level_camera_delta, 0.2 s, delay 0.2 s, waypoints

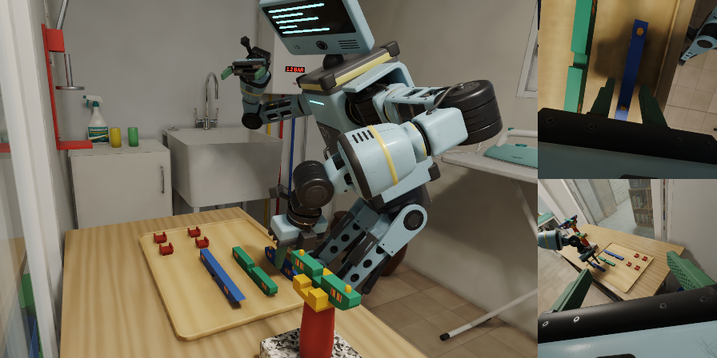R -96 -14 1232, -28 33 -90, -95 4 31, 110. L 57 380 706, -16 94 31, 88 -1 47, 36. Base. Camera 1179, 1 27 96, 100 -4 0

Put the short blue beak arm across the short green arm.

R500499500 L500508500499501500500 B500500500
